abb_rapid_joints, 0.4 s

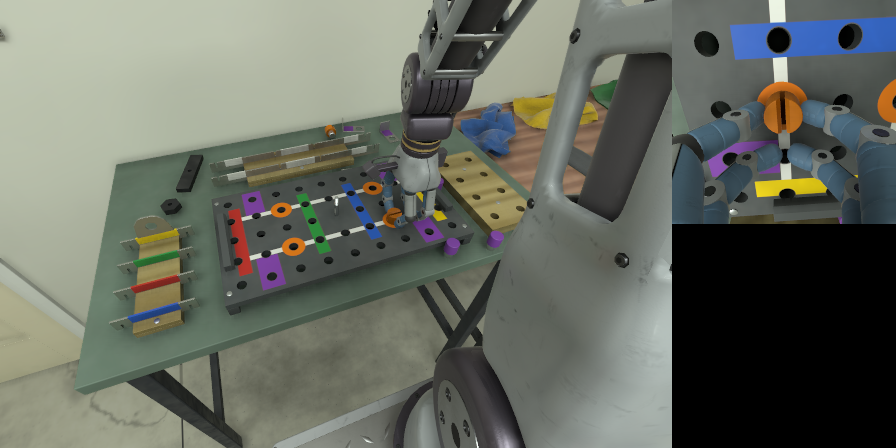R joints 17 14 134 0 30 -15, 663 -108 26, 4 -1 -100, 100 -3 4, 23, tips 18 -20 146, 18 20 147, -18 10 143, -18 -10 143. Torso joints 373. Camera 300 163 461, 64 -23 -73, -34 -94 0
MoveAbsJ [16.6,13.6,134.0,0.5,30.1,-15.1], vmax, fine, tool0;
g_MoveTo 23.5;
Set_thumb [18.4,-19.9,146.2];
Set_index [18.4,19.6,146.7];
Set_middle [-18.4,10.0,143.0];
Set_ring [-18.4,-9.6,143.0];
Set_torso [372.8];

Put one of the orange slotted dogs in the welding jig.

MoveAbsJ [16.6,13.5,134.0,0.5,30.2,-15.2], vmax, fine, tool0;
g_MoveTo 23.9;
Set_thumb [18.4,-20.9,146.2];
Set_index [18.4,20.2,147.2];
Set_middle [-18.4,10.2,142.8];
Set_ring [-18.4,-9.9,142.9];
